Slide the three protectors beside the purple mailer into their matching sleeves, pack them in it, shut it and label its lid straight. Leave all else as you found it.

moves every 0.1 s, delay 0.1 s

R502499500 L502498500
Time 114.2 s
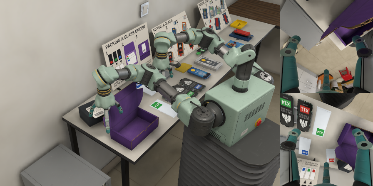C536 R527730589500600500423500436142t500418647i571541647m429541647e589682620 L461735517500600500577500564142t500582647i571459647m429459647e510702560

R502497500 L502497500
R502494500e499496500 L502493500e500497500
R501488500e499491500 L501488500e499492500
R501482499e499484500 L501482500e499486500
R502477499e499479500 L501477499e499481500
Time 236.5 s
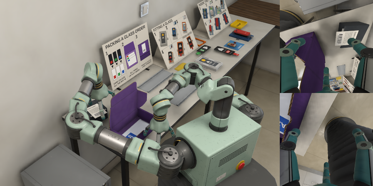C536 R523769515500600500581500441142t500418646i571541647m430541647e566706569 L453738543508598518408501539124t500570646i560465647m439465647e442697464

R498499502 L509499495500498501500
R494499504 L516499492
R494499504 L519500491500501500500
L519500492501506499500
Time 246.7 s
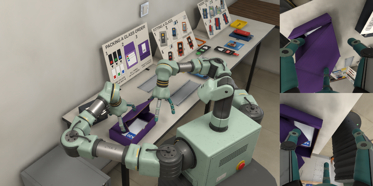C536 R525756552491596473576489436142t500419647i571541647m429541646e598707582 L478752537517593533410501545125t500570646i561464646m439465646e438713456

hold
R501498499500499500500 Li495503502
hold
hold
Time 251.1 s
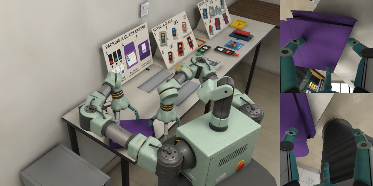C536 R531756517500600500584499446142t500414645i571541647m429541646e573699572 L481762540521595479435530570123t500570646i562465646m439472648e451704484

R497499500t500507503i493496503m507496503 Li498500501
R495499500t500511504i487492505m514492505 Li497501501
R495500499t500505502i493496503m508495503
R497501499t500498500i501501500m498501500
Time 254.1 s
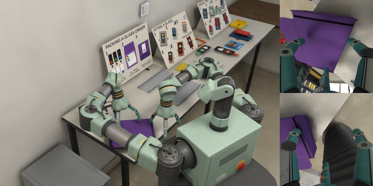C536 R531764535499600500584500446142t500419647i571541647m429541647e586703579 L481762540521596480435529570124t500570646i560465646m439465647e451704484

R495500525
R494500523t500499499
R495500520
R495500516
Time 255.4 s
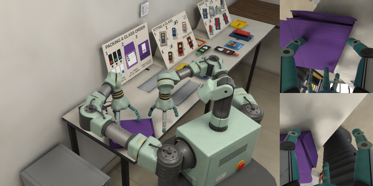C536 R533764548500600500587500450142t500418646i571541647m429541647e594701581 L481762540521595479435530570124t500570646i560465647m439465647e451704484

R524507442500480504500
R517510437500481504500
R511514436500484504500
R505517438500488505500e454524488 Li500500499
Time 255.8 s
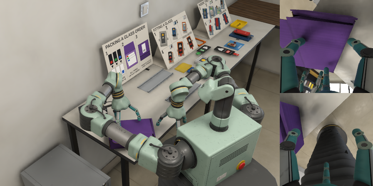C536 R543766531495600500596504471142t500418646i571541647m429541647e594703581 L481762540521596479435529570124t500570646i561465647m439465647e451704484

R495520448500491504500
R485518462500494503500
R480513482500497502500
R480508498
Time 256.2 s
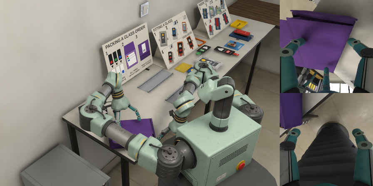C536 R542772513491600499598509483142t500418646i571541647m429541647e578710576 L481762540521596479435530570124t500570646i560465646m439465647e451704484

R488503509
R497501513499500501500 Li500501501
R504499516
R508499519498500502500
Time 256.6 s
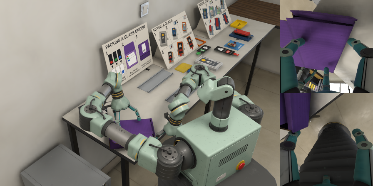C536 R537774514490599499598510484142t500418646i571541647m429541647e576712575 L481762540521596479435529570124t500570646i561465646m439465647e451704484

R509500522498500502500
R509500524497501502500
R508500525497501501500
R507499526497501501500
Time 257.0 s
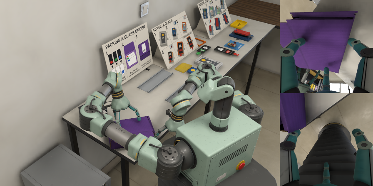C536 R539775521488599496598511484142t500418646i571541647m429541647e587713579 L481762540521596479435530570124t500570646i560465647m439465647e451704484

R506499526497501501500
R504499524497501501500
R503499517 Li500500499
hold
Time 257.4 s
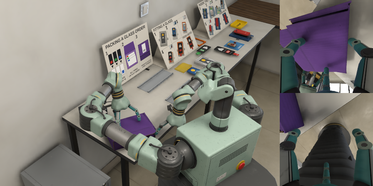C536 R541775530487599493598512482142t500418646i571541647m429541647e599713583 L481762540521596479435529570125t500571646i560465647m439465647e451704484

hold
Lt500499501
hold
Li501500501
Lt500498500
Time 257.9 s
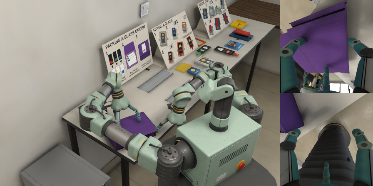C536 R541775532487599492598512482142t500418646i571541647m429541647e601713583 L481762540521596480435529570125t500571647i561465647m439465647e451704484

R500499499
Rt500500501
Li499501500
R500499499
hold
Rt500500499
hold
R500499500t500499499
R501499501500501500500 Li499501500
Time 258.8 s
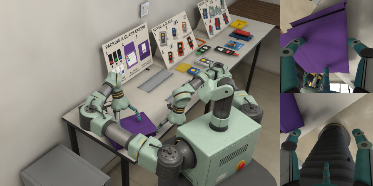C536 R541775532487599492598512482142t500419647i571541647m429541647e601713583 L481762540521596479435529570125t500570647i561465647m439465647e451704484

R500498505499501500500
R498497510498501500500
R496497515497501500500
R495497517497500500500
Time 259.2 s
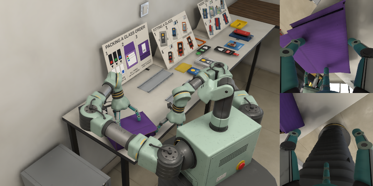C536 R541774533487599491598511481142t500419647i571541647m429541647e602714583 L481762540521596479435529570124t500570647i560465647m439465647e451704484

R495497518497500500500
R496496518497500499500t500498499
R496496518
R497496516498500499500
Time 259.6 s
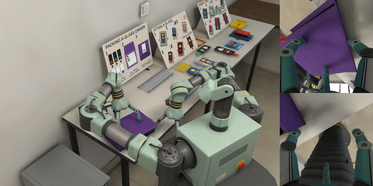C536 R539774539487598487598510481142t500419647i571541647m429541647e606713584 L481762540521596479435529570124t500570647i560465647m439465647e451704484

R497496513
R498497510498500499500t500498499
R498498506 Lt500498500
Lm501500500
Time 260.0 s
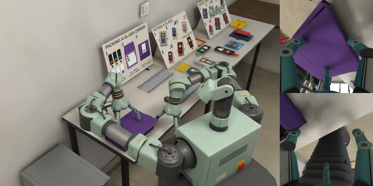C536 R538773545488598485598509481142t500418647i571541647m429541647e608713584 L481762540521596480435529570124t500570647i560465647m439465647e451704483

R500499501
hold
hold
Lt500499501
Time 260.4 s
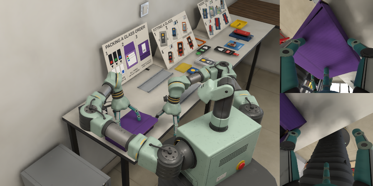C536 R537773545489598484598508480142t500418646i571541647m429541647e608713584 L481762540521596480435529570124t500569646i560465647m439465647e451704483

hold
R507494499501502500500t500498500
R518485499501506499500 Lt500499500
R525471495503511496500t500499500
R523455489505517493500t500501500
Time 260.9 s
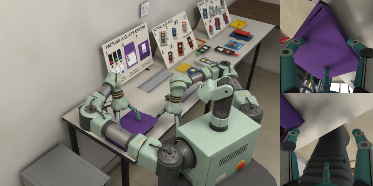C536 R541770546489598486597508477142t500416646i571541647m429541647e609712584 L481762540521596480435529570124t500569647i560465647m439465647e451704483

R511447479507521491500t500502500 Lt500499500m501501500
R496449467507522491500 Lt500501500
R481462456506521492500
R470477447505518494500
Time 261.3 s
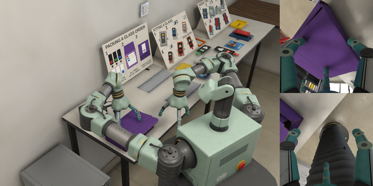C536 R544754539495600495589502455142t500418646i571541647m429541647e606699583 L481762540521596480435529570124t500570647i560465647m439465646e451704483

R463493444504514496500
R460505444
R467510455501504499500
R481507472
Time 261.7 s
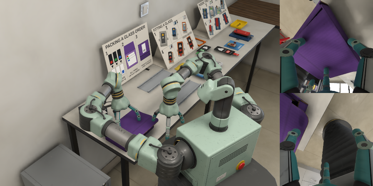C536 R532752520500600500581500442142t500418646i571541647m429541647e580694575 L481762540521596480435530570124t500570647i560465647m439465646e451704484

hold
hold
R502499500
hold
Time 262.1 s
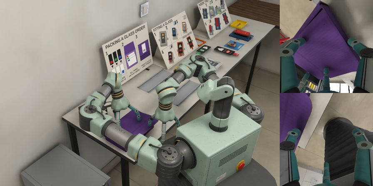C536 R528753516500600500581500441142t500418646i571541647m429541647e571696570 L481762540521596480435529570124t500570647i560465647m440465646e451704483

hold
R493499489 L501499500500502500500
R487501481 L501499502500505501500
R485509479 L501499504500508501500
R490518485500501500500 L501499506500511501500m500500501
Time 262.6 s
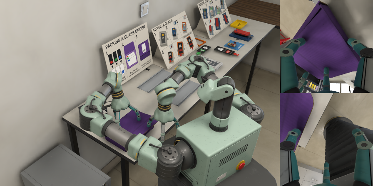C536 R526754513500600500581500441142t500418646i571541647m429541647e568696569 L481762540521596479437530571124t500570647i560465647m440465646e451704484

R496524492 L501500505500511501500
R500525497 L500499502501509501500
R501519499 L493499492501505502500
R501512499 L487500481501501502500m500500499
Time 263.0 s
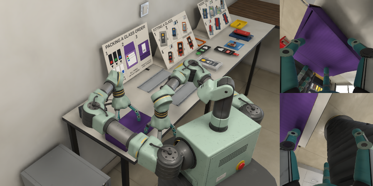C536 R524761509500600500580500441142t500418646i571541647m429541647e563701566 L480762542518596477445529579124t500570647i560465647m439465647e453702487

Rt500500501 L487501477502495505500
L493502480503491506500
L499501488503492506500
hold
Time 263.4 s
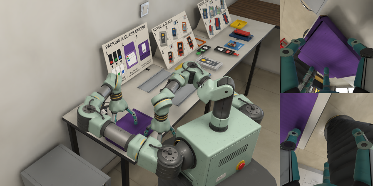C536 R523764509500600500580500441142t500418647i571541647m429541647e563703567 L476763536514597480442524578124t500570647i560465647m440465646e449702480

hold
L501499499
R501500500 L501499499
Rt500500499 L501499499500499500500
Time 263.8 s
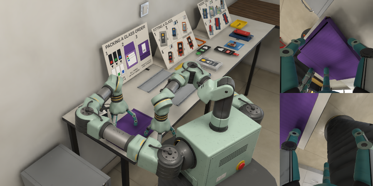C536 R523764509500600500580500441142t500418647i571541647m429541647e563703567 L476763535512598482438522575124t500570647i560465647m440465646e448703478

R501505500 L502500498500497502500
R502510499 L503500497500495504500
R502514499 L503501495500494505500
R502515499 L503501495500494505500
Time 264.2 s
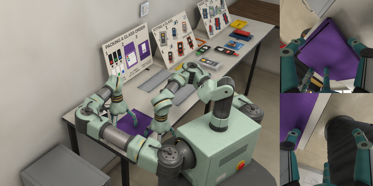C536 R523765509500600500581500441142t500418646i571541647m429541647e563704567 L476763534511598482436521574124t500570647i560465647m440465646e448703478

R502518499
R502520499
R503521499t500501501 L501501499500499500500m500500501
R502518500t500503502 L500500500500499497500m500502501
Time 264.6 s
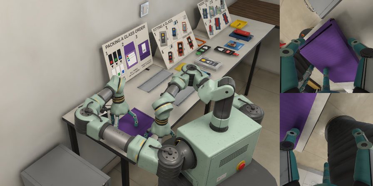C536 R524770509498600501580502440142t500415645i571541647m429541647e563707567 L477763533508598483431518570125t500570647i560465647m439463646e447703477

R498513503t500504502 L498497501498499490500
R493505506t500503502 L496493502495499483500m500503501
R491496508t500502501 L496491503494499482500m501503501
R490489508 L497490502495499484500t500499500m501501500
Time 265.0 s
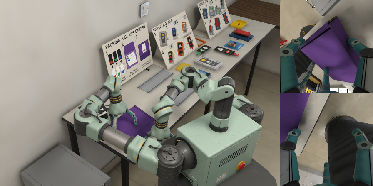C536 R523774510499600501581501441142t500420647i571541647m429541647e562710567 L476763533518597481432526569125t500571647i560465647m439465646e447704477

R490485508t500497499 L499492501496498487500t500497500
R491484508t500495498 L499493500497498488500m500499500
R494488506t500493498 L501495500498499492500t500495501
Rt500492497 Lt500494501
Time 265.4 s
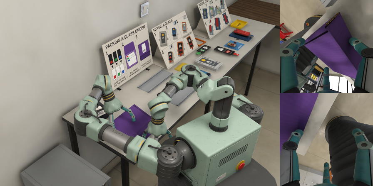C536 R520771512500600500581500441142t500424649i571541647m429541647e563707567 L475760534535591477437541566125t500574646i560465647m440466647e447705477

Rt500491497 Lt500493501
Rt500490496 L503499499
Rt500489495 Lt500492502
R499499501t500488495 L503500499499501499500t500491502
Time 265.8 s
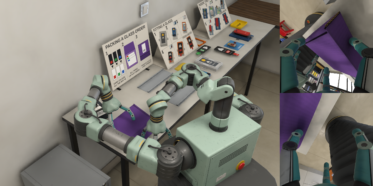C536 R519769513500600500581499441142t500423649i571541647m429541647e563706567 L475759534538590477438543565126t500573646i560465647m439465647e447705477

R498498503t500488495 L502504501496501500500
R497496504500499500500t500488495 L501508503493502501500t500491502
R496495505t500488495 L500513505490503503500t500490502
R495495506t500488495 L500514506489504503500t500489502
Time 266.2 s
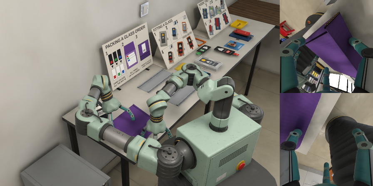C536 R519769513501600500581499441142t500421647i571541647m429541647e563706567 L474760535537589474438544564126t500573646i560465647m439465647e448705480

R495495505t500488495 L500515505489504503500
R496495504 L501514505490504503500t500488502
R500493501 L502509504493505503500t500488502
R503491498 L503504504495507503500t500488502
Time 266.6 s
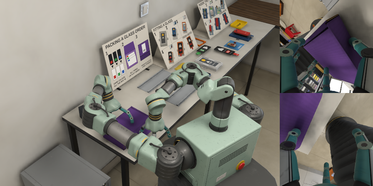C536 R517768514500600500581500442142t500417646i571541647m429541647e563704567 L472766537532587462438549561125t500572646i560465647m439465647e454705489

R506487496 L503500505498510502500t500488502
R507485495500500500500t500497498 L503500505500512502500
R506485496t500502501 L502498502504507504500t500495500
R505487497t500512504i497498500m503498500 L502496497507500507500t500503500i503498500m499501500
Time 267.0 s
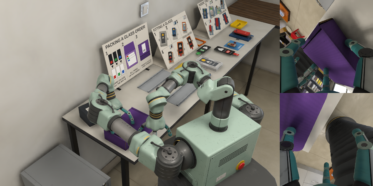C536 R518764514500600500581500441142t500408642i571541647m429541647e563702567 L472767539526586456443550565120t500562648i560465647m438463646e459704494

R504490497t500518507i488493504m512493504 L502495493511493509500t500506500
R503491497t500522507i479488506m521488506 L502494491512490511500t500507499i500500501m501503500
R502493498t500511504i487492504m513492504 L503493490515488513500t500506499i498501500e475505468
R502495499t500498500i503501500m498501500 L504491490517487514500m503504501
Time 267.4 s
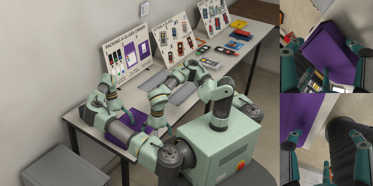C536 R519761513500600500581500441129t500425649i562536650m438536650e564699567 L472766538520592466437538567125t500566648i563464647m437463646e454703488

R502497499t500488497i515509496m485508496 L504493493514490511500m503505501
Ri515509495m484509495 L503495496m504505502
L502497499502498502500m503504501
Ri504502498
